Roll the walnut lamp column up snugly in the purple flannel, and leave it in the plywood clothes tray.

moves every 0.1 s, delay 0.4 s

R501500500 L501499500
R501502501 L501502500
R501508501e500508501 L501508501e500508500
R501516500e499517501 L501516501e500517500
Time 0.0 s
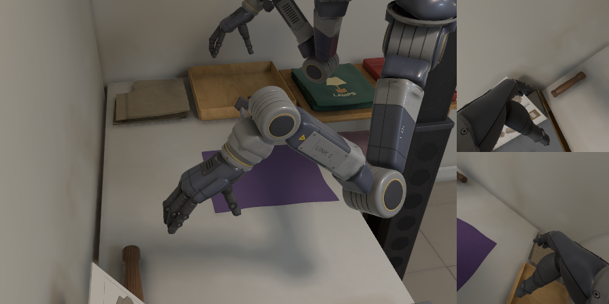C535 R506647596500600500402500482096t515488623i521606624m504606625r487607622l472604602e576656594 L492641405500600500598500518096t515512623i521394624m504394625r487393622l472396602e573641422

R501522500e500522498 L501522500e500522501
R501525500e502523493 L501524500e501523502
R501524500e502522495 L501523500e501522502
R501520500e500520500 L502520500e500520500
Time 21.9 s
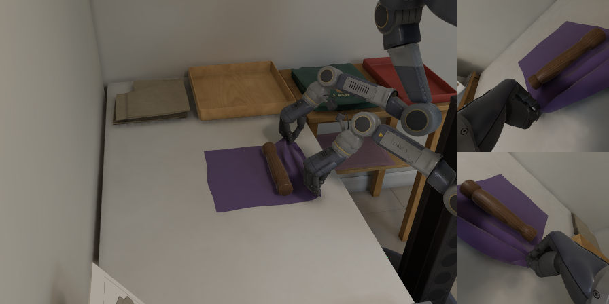C535 R555712573500600500401500483000t515544623i522549625m504550625r488547622l473549609e637667530 L565713512500600500599500517000t517464624i522451625m502454625r488453622l472452609e648682466

R469491494e484521537 L469490494
R468495494e486523550 L468496494
R469499493500500499500e485522566 L468499494500500499500
R472501493500500498500e481517583 L472501494501500497500
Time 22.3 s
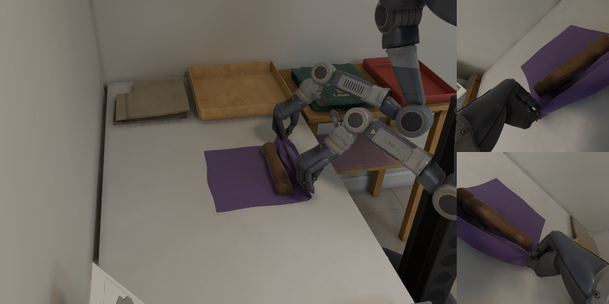C535 R547708571500600500401500483000t515544623i522549625m504550625r488547622l473549609e635671535 L558708511500600500599500517000t517464624i522451625m502454625r488453622l472452609e641683466

R479503495500500495500e475507592 L479502495502500495500
R484504497501500493500 L484503496502500493500
R485505497501500492500 L484505496501500492500
R482508496502500491500 L483509496502500491500
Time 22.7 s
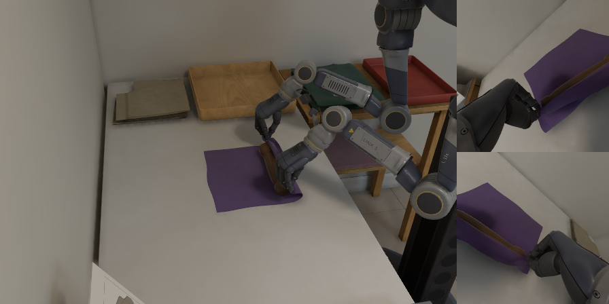C535 R533706569502600500401502483000t515544623i522549625m504550625r488547622l473549609e629681557 L543707509502600500599498517000t517464624i522451625m502454625r488453622l472452609e627682465

R482512496502500490500 L483512496502500490500
R486515496502500491500 L487516496502500490500
R491516498501500493500i497482492 L493520498502500492500
R497517499500500496500 L500522499500500495500
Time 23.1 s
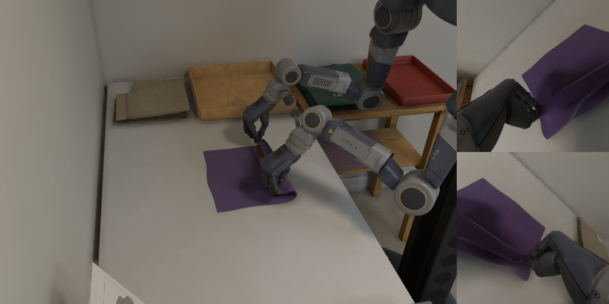C535 R526708568513599502402513483000t515544623i522549625m504550626r488547622l473549609e616680592 L536708507513599502598487517000t517464624i522451625m503454625r488453622l472452609e616679465

R501515500500500498500 L505522500
R502506500t505526487
hold
hold
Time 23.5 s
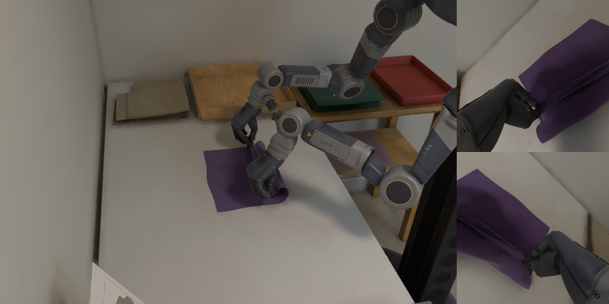C535 R520713567525597504405526483000t514544623i522549625m504549625r488547622l473549609e601674601 L529712506525597505595474516000t517462623i522450626m502454625r488453622l472452609e606674465

R501499499
hold
L501500500
R500499499t504521490i498489495m501494496r500502500l499502500 L500500499t501478491i497516493m502503497r500498500l500497500
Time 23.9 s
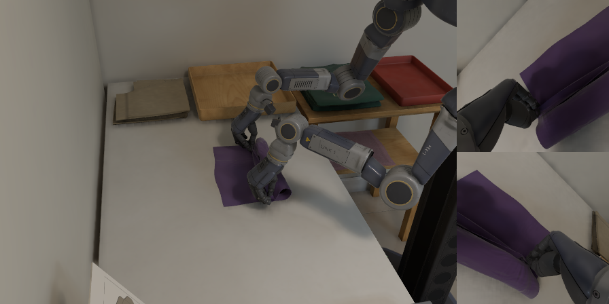C535 R520717567526597504405526484000t514544623i521549625m504549625r488547622l473549609e602675600 L530717507526596504595474516000t517462623i522449626m503455625r488453622l472452609e607675465

R499499499t502505497i499499498m500503498r499510501l498509501 L499500499t499491497i498503498m501493501r499494500l499493500
R498499499t501489501i500510500m500510499r500514500l499513500 L498499499t498505501i499496499m499484502r500486500l500486500
R497500499t501485502i500511500m500511500r500510500l500514500 L498499499t498509501i499488500m500487500l500484500
Rt501483503i500511501m501512501r501507499 L498499499t499511502i499485500m501487499r501492500l501490500
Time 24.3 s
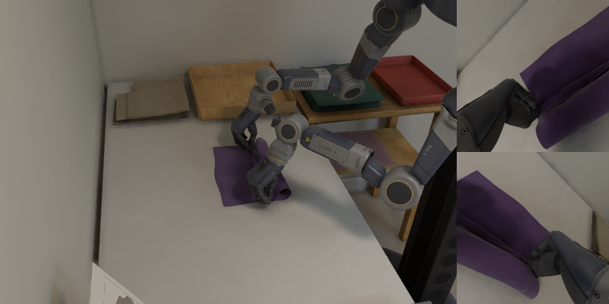C535 R520717567526597504405526483000t514544623i521549625m504549625r488547622l473549609e602675600 L530717507526597504595474516000t517462623i522449626m503455625r488453622l472451609e607675465

Ri500506500m500507501r500505499l501505500 Li500491500m501493499r500494500
Rm500502500 Lt500502500i500498499m500497500
Rt500497500r500502500
Lt500499500m500501500
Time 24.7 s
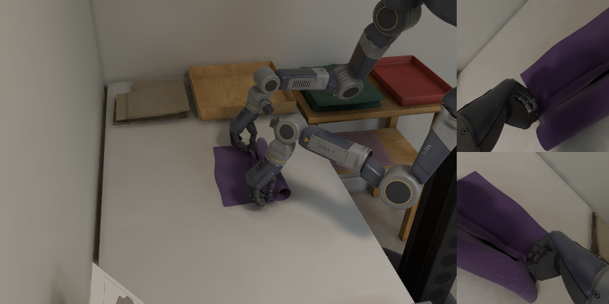C535 R518717567526597504405526483009t515535624i521559625m504560625r487560622l472563610e600674601 L529717506526597504595474516010t515466624i521441626m503440626r488440621l472436610e606675465

Li500501500
Rt501500500
hold
R500497500500500501500t500494500i500507500m500507500r500507500l500507500 L501498499500501501500t500506500i500494500m500494500r500494500l500493500
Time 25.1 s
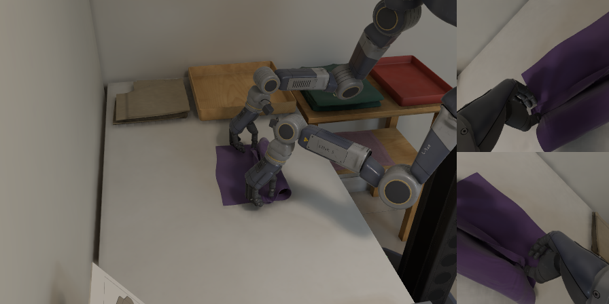C535 R518717567526597504405526483020t515528625i521563625m504564625r488564621l472566610e600674601 L529717506526597504595474516019t515470624i521436625m504436625r487436621l473435609e606675466

R498492500499498504500t500483499i500515500m500513500r500510500l500512500 L499493498501504502500t500513500i500486500m500487500r500487500l500486500
R496485500498495507500t500474498i500522500m500519500r500517501l498522500e504499505 L496487496501507503500r500490500l500489500
R494478501496492511500t500474499i500526500m500523500r500522501l499524497e508500506 L493480492501511504500t500508500r500493500l500493499
R494472502495490514500t500476499i500523500m500527500r500524502l500523493 L493476488501515505500
R497470502495489515500t500484500i500520499m500522500r500522500l501516493 L496477483501516506500
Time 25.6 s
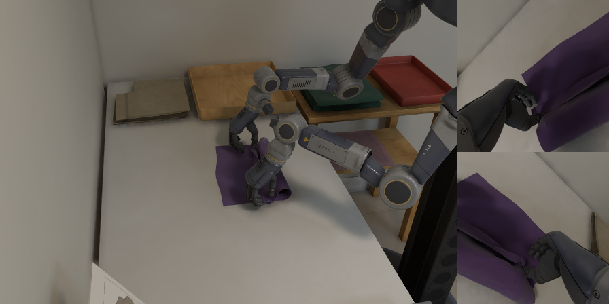C535 R518716567525597504405525483027t515525624i521567625m504567625r488567621l472569610e600674601 L529716506525597504596475515024t515472625i521434625m504433625r487433622l473431610e606675465

R500471503496490514500m500515500r500516498 L501479478501516506500r500499500l500499500
R503477503497492511500t500497500r500509498 L505482474501517506500
R503485502498495507500t500499500m500502500 L506484471501517506500
R502493500498497503500 L506485470501516506500
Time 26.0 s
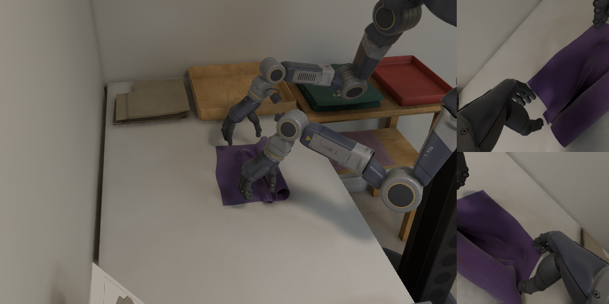C535 R515706567507600500405507470088t515494624i521597626m504597626r488594624l472596606e605675602 L525708502519598501598481497044t515483625i521423625m504423625r487423622l472421609e606675463

R501498500 L507485471501516506500
R501499500500500500500 L507484471501517506500
L506485473501516505500
R501500500 L505489479500512504500
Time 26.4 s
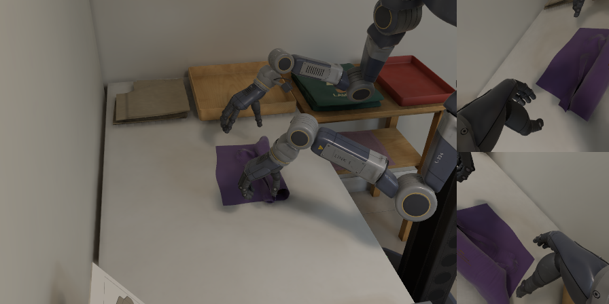C535 R515698568492600497409492460096t515488623i521606624m504606626r487606622l472603603e611677601 L526700491510599499596490472045t515483625i521423625m504423625r487423622l472420609e611676458

L504493487500507503500
L502497494
L501499498500501500500
hold
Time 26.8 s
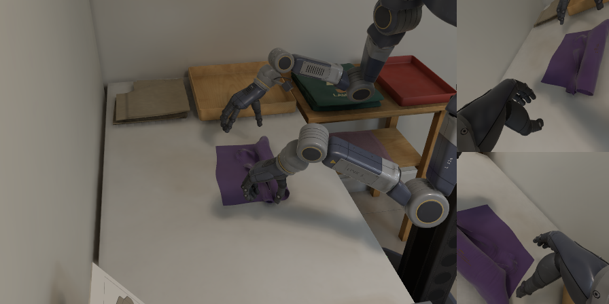C535 R515697568492600496409491460096t515488623i521606624m504606626r487606622l472604603e611677601 L528694479502600500587499450045t515483625i521423625m504423625r487423622l472420609e616677454

hold
hold
hold
hold
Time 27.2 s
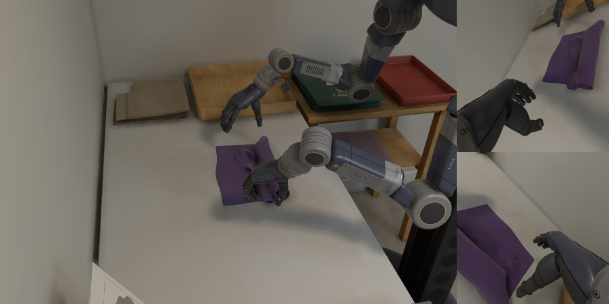C535 R514698568492600496409491460096t515488623i521606624m504606626r487606622l472604603e611677601 L528693476500600500584500446045t515483625i521423625m504423625r487423622l472420609e616677453

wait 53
Rt515502501i501510496m500513497r499513495l498504497
Ri502507497r498513495l497504498
Rt515502500i503505498m501513496r497513495l496503498
Rt514501499i502505498m501513495r497512493l496503498
Rt512500498i501505497m501513494r498512493l497503497
Rt511500498i501505497m500513493r499512492l498504497
Rt512500497i501505497m500512492r499511491l498506496
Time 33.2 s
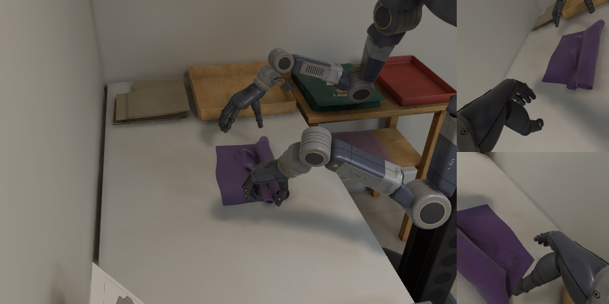C535 R515698568492600496409491460096t526489623i522612622m504616624r487616618l470605602e611677601 L528693476500600500584500446045t515483625i521423625m504423625r487423622l472420609e616677453

Rt511500497m500511493r499511491l498507494
Rt512500497r499509491
Rt510501497i500505497m500505497r499506494l499504496
Rt510501496i500505497m500504497r500504496l498506494
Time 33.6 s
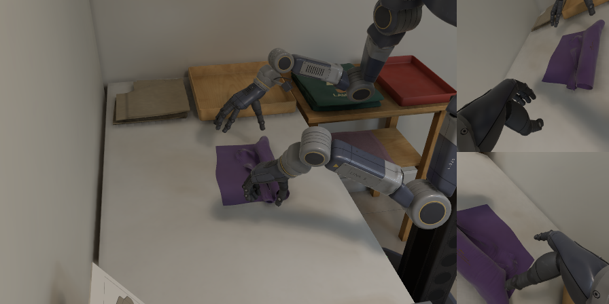C535 R515698568492600496409491460096t541490622i524615620m505631617r484631610l466609599e611677601 L528693476500600500584500446045t515483625i521423625m504423625r487423622l472420609e616677453

Rt512502495i500505497m500504497r500502498l498506493
R502499499i500505497m500503498l498505494
R506500497499499501500i500505497m500503499l499503496
R512501494498498502500t505501498i501505497m500502499
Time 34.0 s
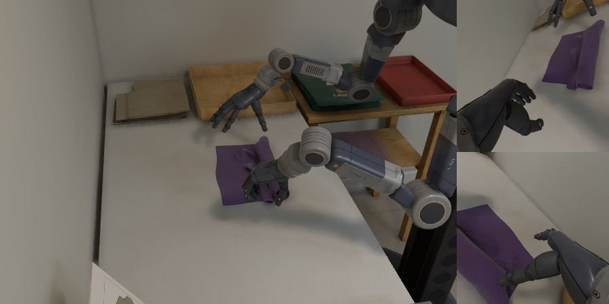C535 R515698568492600496409491460096t556490618i524617619m505643610r483643599l464616593e611677601 L528693476500600500584500446045t515483625i521423625m504423625r487423622l472420609e616677453

R520502489497497503500t505501498i501505497m500503498
R527504485496496503500t506501497i501505497m500504497e531512461
R526503485496496503500t509501495i500505497m500504497
R522501487496496503500t510502493i500505496m500503497
